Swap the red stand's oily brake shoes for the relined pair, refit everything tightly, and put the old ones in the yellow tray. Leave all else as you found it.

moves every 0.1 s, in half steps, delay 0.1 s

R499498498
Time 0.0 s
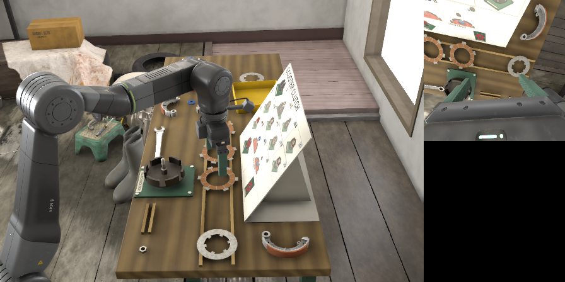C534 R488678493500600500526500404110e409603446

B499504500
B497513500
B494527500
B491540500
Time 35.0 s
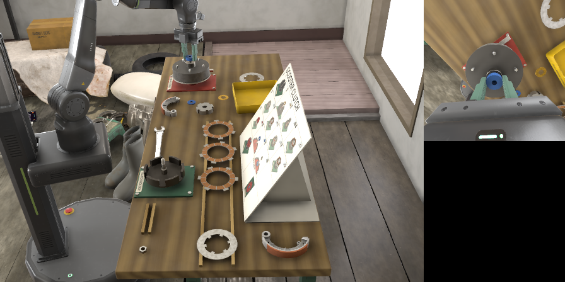C534 R461697694500600500586500448035e386604652

hold
R498484496
R500468500500496500500
R508466516500478500500
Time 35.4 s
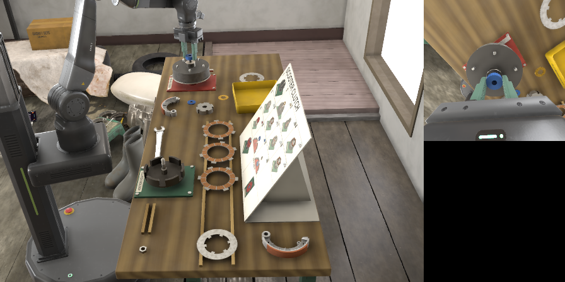C534 R461695694500600500586500449035e386604652

R519478537500456500500
R533500560500430500500
R541518576500408500500
R544534581500398500500
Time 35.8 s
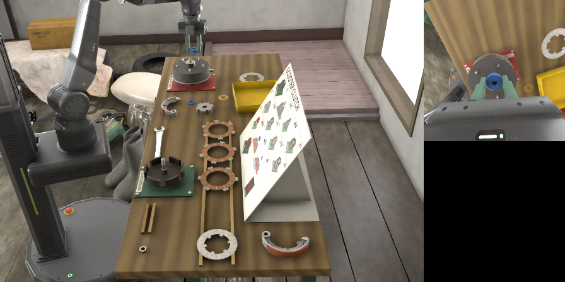C534 R466693704500600500599500486035e389606656

R543542579502398499500
R539550572502398499500
R535560568502396499500
R532570558502396499500
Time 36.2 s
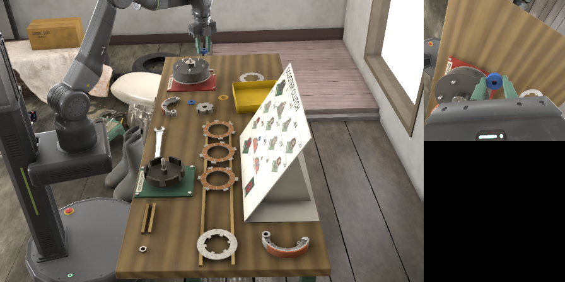C534 R476705723499600499575501566035e403621673

R526578545502402499500
R516576528502424499500
R507568514502450499500
R502548504502476499500
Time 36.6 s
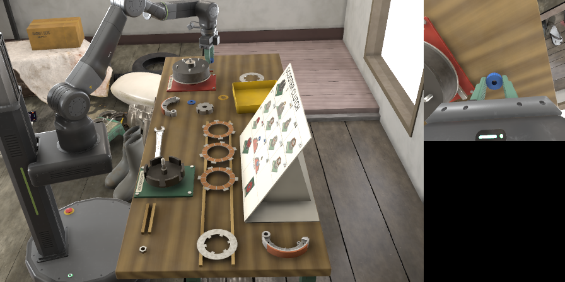C534 R480721730500600500528500596035e409631680

R499530498
R498512496
R498504496500500500500
R499500498
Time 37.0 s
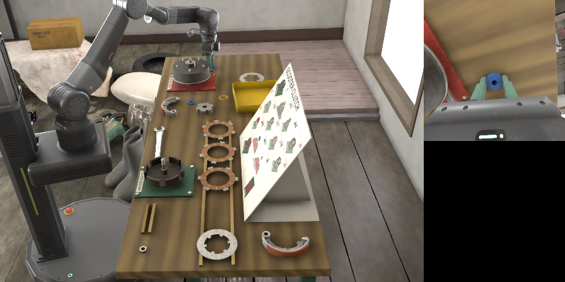C534 R480725730500600500525500597035e409632681

hold
R499500498500500500518
hold
hold
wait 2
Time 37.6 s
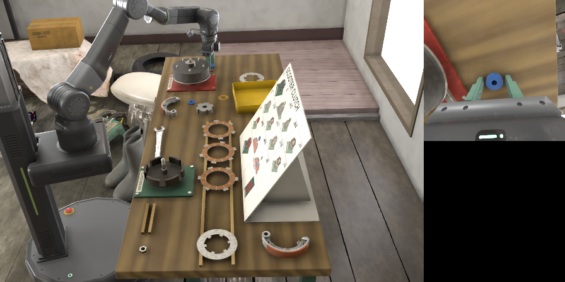C534 R481726730500600500525500597053e410633681

hold
R499494498
R499478498
R498456496
R494430492500506500500
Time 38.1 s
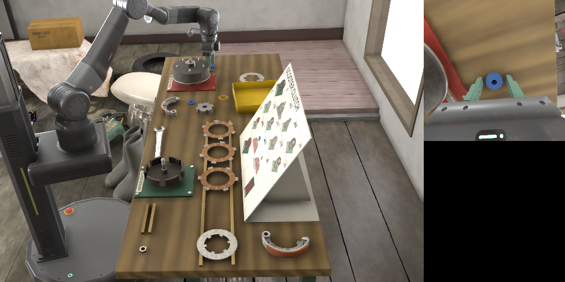C534 R481723730500600500525500597053e409631680

R489414483500514500500
R481410467500522500500
R474416450500528500500
R464430435500530500500
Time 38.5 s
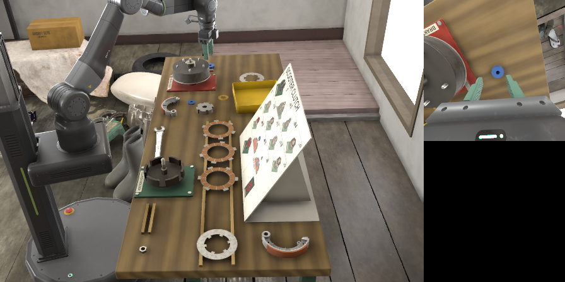C534 R478706725500600500536500593053e403622673

R458444423500530500500
R454460416500530500500
R451474413500530500500
R452492415500528500500
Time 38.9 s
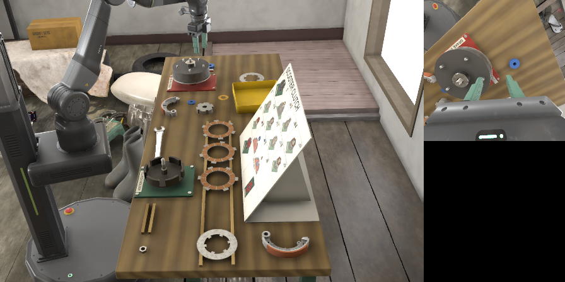C534 R469695709500600500556500583053e392609660

R456506419500526500500
R469524444498520501500
R482536469498510501500
R494540488
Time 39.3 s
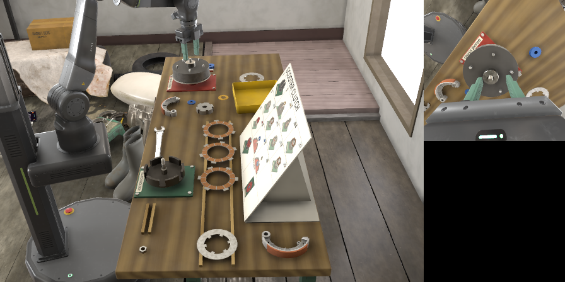C534 R461698695500600500569500572053e387604652

R497534495
R499520498500500500500
hold
hold
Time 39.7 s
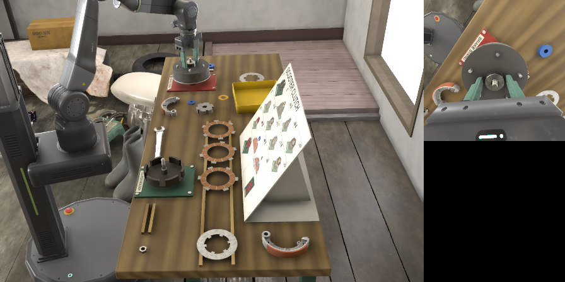C534 R461704694500600500570500572053e388605653

hold
R497498499500500500460
R497498499500500500460
R499498498500500500460
R499498498500500500460
R499498498500500500490
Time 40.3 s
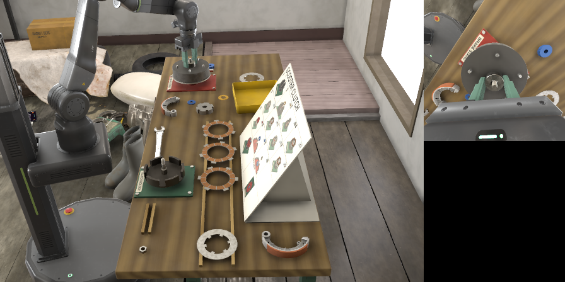C534 R461704694500600500570500572039e388605653

R499498498500500500490
R499490498500500500490
R497474499
R497448499
R499422498
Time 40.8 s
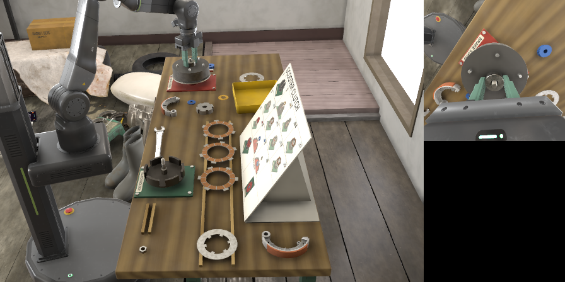C534 R461700695499600499570501572039e387604652

R499400498
R498388501
R495396512
R493414530
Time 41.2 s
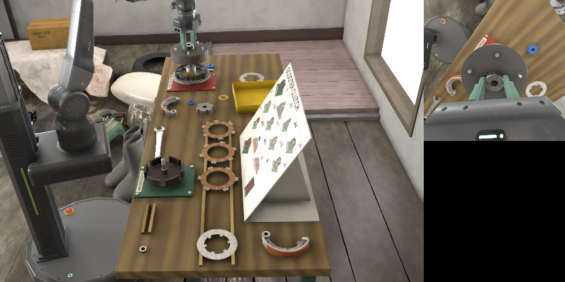C534 R460680695500600500570501572039e383602649

R490446555
R483480576
R480512589
R479532591
